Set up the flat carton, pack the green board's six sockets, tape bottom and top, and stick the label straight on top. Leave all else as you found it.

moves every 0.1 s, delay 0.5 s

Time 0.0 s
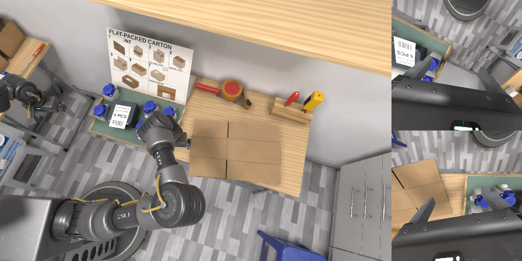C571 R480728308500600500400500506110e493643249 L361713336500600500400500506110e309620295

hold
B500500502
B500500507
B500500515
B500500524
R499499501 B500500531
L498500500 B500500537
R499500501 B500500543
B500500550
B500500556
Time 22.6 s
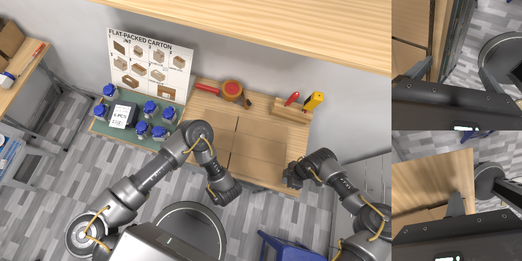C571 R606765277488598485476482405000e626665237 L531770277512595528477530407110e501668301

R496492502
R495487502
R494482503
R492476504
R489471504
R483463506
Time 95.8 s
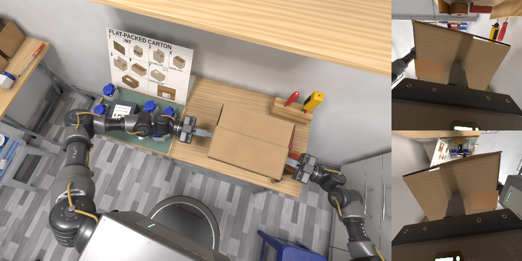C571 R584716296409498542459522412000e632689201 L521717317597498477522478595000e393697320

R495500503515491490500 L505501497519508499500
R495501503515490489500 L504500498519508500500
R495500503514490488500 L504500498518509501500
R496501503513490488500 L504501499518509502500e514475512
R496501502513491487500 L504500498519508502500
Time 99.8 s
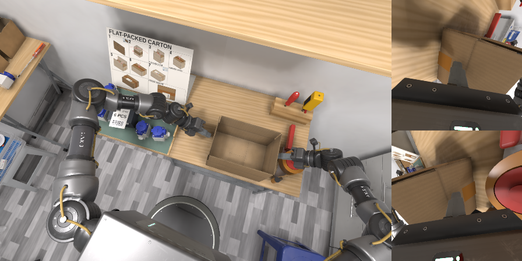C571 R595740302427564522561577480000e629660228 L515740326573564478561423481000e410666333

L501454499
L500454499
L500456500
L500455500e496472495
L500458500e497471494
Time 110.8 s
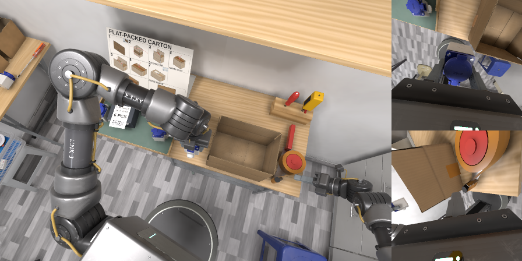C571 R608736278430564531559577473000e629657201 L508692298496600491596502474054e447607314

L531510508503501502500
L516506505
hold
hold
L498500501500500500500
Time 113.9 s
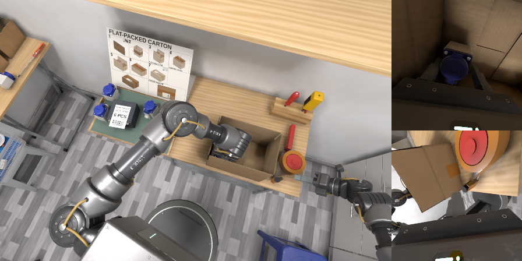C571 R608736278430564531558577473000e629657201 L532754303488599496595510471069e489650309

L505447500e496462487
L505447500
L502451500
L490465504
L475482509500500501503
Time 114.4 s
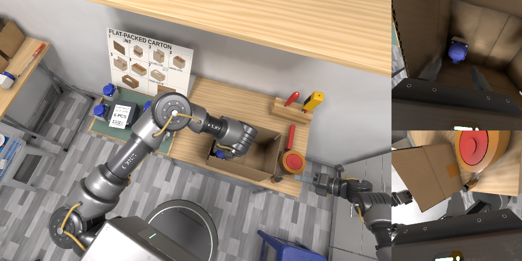C571 R607736278430564531558577473000e629657201 L533728303489599497595510471069e485632307

L461491515
L452492520499500500505
L448493521499496500500
L448494520500492500500e449492522
L448497519501487499500e447494520
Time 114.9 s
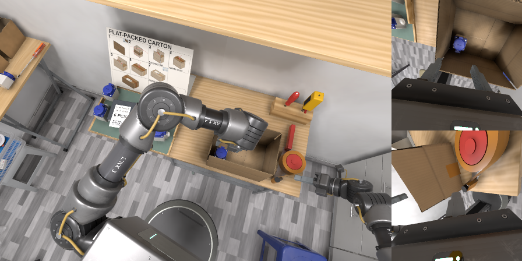C571 R608736278430564531558577473000e629657201 L528708305488599497595511471069e479618305

L448500519501484499504
L448502519500482499500
L448503520500481499500
L449505520500482500500
L449506519501482500503e448507506
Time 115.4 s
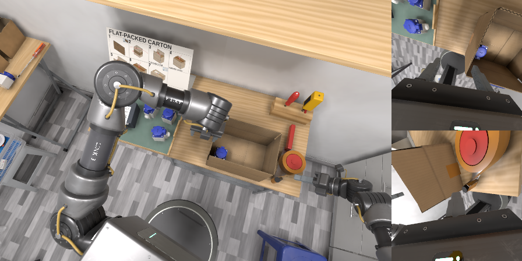C571 R608736278430564531558577473000e629657201 L504705314490599496598509481074e453614317

L448508519501481499500e446509503
L449509519501482499500e446512501
L449511520500482499500e448515499
L449512520500482499504e450516496
L450513519501482499500e452518494
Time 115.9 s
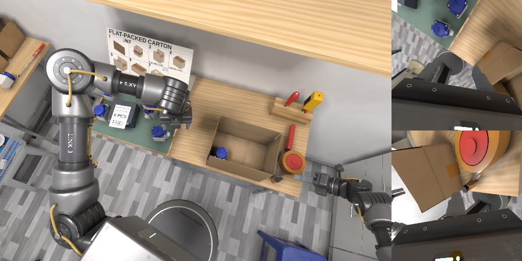C571 R608736278430564531558577473000e629657201 L475707325494600494598507517081e424617323

L450513519501482500500e454518492
L451514519501482500500e457518490
L450515519501482499500e458518487
L450516519501482499500e460521486
L450516519501482499500e464522486
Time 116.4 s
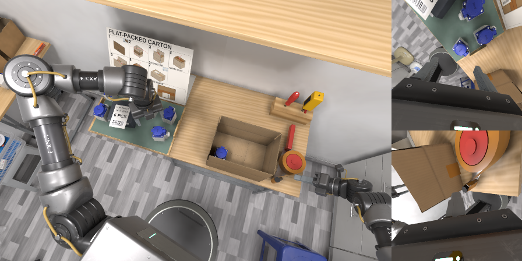C571 R607736278430564531558577473000e629657201 L448714335498600493588505548085e397625321

L451516519501483499500e468521486
L451516519501483500500
L451516520501483500500
L451517519501482499500
L450517520501482499500
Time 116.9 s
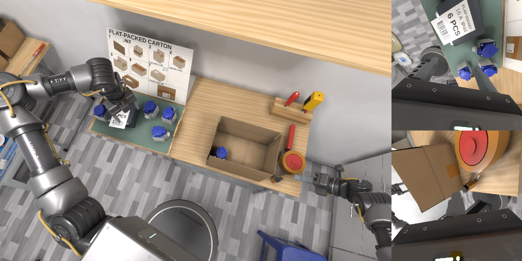C571 R607736278430564531558577473000e629657201 L423722344503600494568503573085e375635315

L452516519501483500500
L460513516501486500500
L469510512501489500500
L484504507501494500500
hold
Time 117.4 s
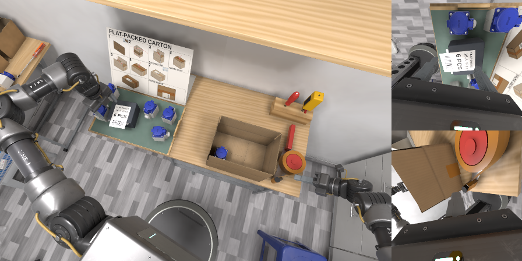C571 R607736278430564531558577473000e629657201 L397730354506600496542501591085e362646307

hold
hold
hold
L501521502500501500500e504511505
L502541503500502500500e506519508
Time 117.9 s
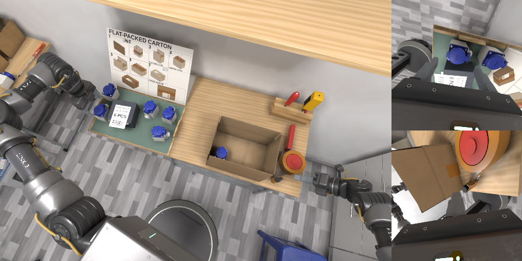C571 R607736278430564531558577473000e629657201 L386734358507600498530500596085e359649305

L500543501e506518507
L500530501e504512504
L500520500e500509502
L500512499e501507501
L500507499
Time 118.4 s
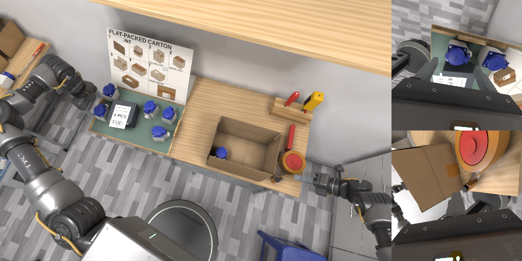C571 R608736278430564531558577473000e629657201 L387744358507600497531501595085e361653307

L500504500
L500502500
hold
L500500499500500500460
L500500500500500500460
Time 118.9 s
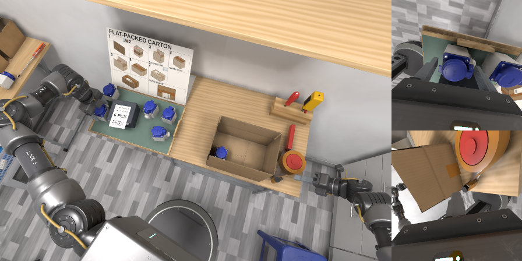C571 R608736278430564531558577473000e629657201 L387752359507600498531500595085e362657308

L500500500500500500460
L500500500500500500460
L500500499500500500490
L500500499500500500490
L500500499500500500490
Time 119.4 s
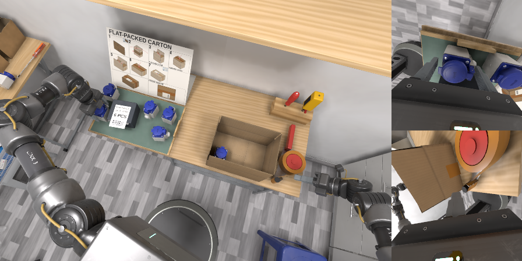C571 R608736278430564531558577473000e629657201 L387752359507600498531500595076e362658308

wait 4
L500486500
L500471500
L500459500
L502457500
L512466504501502500500
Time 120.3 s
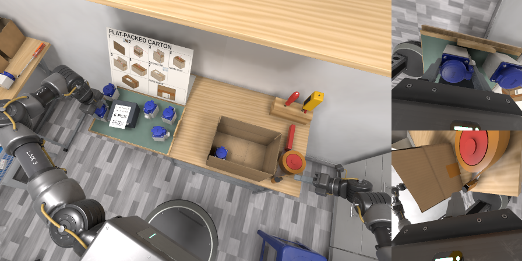C571 R608736278430564531558577473000e629657201 L387752359507600498531500595067e362658308

L525477509502505498500
L538480512504507497500
L547476514505509496500
L551474512505510496500
L553474509505510496500e521484514
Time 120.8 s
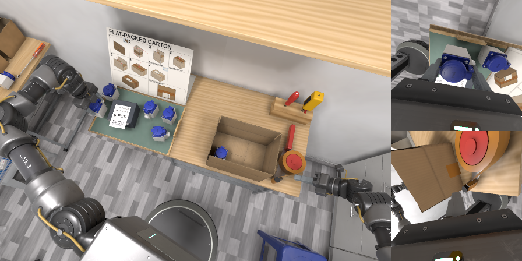C571 R607736278430564531559577473000e629657201 L390734360507600499533498594067e360653306

L552475506505510496500e520483512
L553475504504510495500e521481511
L553476501503510496500e523480511
L554476499504510496500e523481510
L554477497504510497500
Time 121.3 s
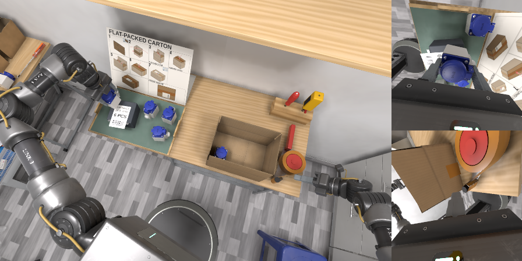C571 R608736278430564531558577473000e629657201 L414722366514599506548488587067e368648313

L554478494503511497500
L553479492502511497500
L553479490502511497500
L553480488502511497500
L553481485502511497500e531483506
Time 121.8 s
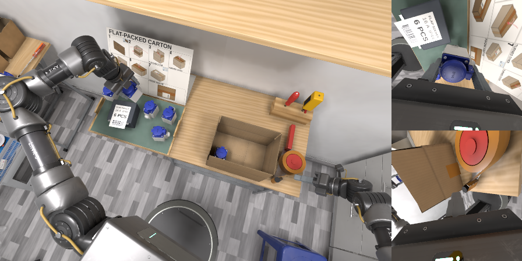C571 R607736278430564531559577473000e629657201 L439711366521597509560480577067e380638318

L553482483502511498500e533483505
L553482482502511498500
L551484480502511498500
L551485478502512498500
L550487476501512499500
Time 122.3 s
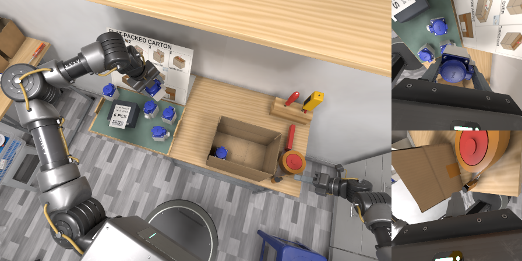C571 R607736278430564531559577473000e629657201 L467701361527596508573474563067e396631323

L550488474501512500500e542487499
L550489472501512500500e542486497
L549489471501512500500
L548491469501512500500
L546494468501513501500
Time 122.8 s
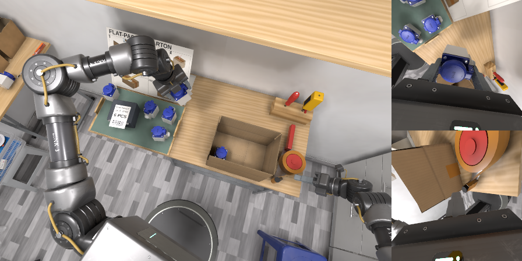C571 R607736278430564531559577473000e629657201 L493693351531595505584470546067e414625326

L545496466501513502500
L544497464500513502500
L543498462500513502500e546493483
L542500461500514503500e547493479
L540503461501514503500
